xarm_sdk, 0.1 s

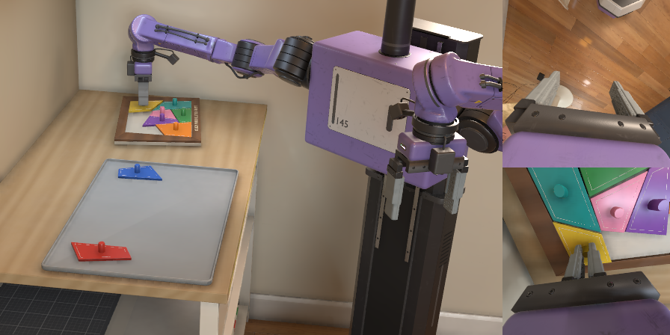R 65 -819 838, 0 0 -100, 65 76 0, 12. L 465 348 1092, 0 0 -100, -87 50 0, 94. Camera 1514 922 1685, -67 -61 -42, -69 73 5
right.set_servo_cartesian([64.9, -819.5, 838.3, 179.9, 0.1, 139.4])
right.set_gripper_position(112)
left.set_servo_cartesian([464.8, 348.0, 1092.0, -179.9, 0.1, -119.9])
left.set_gripper_position(850)

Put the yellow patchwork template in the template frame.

right.set_servo_cartesian([64.0, -820.0, 834.1, 179.9, 0.2, 139.4])
right.set_gripper_position(66)
left.set_servo_cartesian([464.7, 348.4, 1091.9, -179.9, 0.0, -119.9])
